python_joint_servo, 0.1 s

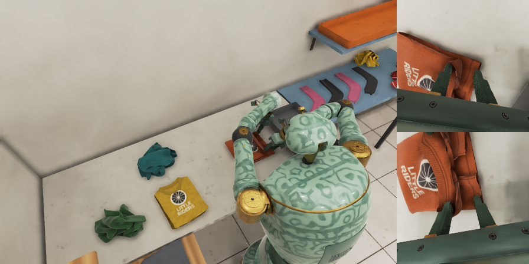R joints 100 44 -82 141 -137 92 74, 422 -76 844, 26 35 -90, 0 -93 -37, 40. L joints 110 -20 -93 46 137 -136 -64, 556 -76 844, -1 33 -94, 0 -94 -33, 40. Torso joints 159. Base. Camera -183 531 1914, 62 -23 -75, -41 -91 -6
right.servo_j([1.742, 0.765, -1.440, 2.465, -2.396, 1.601, 1.284])
right.gripper.move(0.040)
left.servo_j([1.920, -0.348, -1.616, 0.808, 2.388, -2.368, -1.115])
left.gripper.move(0.040)
torso.move(0.159)
base.move(0.000, 0.000, 0.000)

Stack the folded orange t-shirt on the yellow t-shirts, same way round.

right.servo_j([1.794, 0.752, -1.455, 2.459, -2.375, 1.666, 1.260])
right.gripper.move(0.046)
left.servo_j([1.921, -0.340, -1.583, 0.823, 2.357, -2.331, -1.130])
left.gripper.move(0.046)
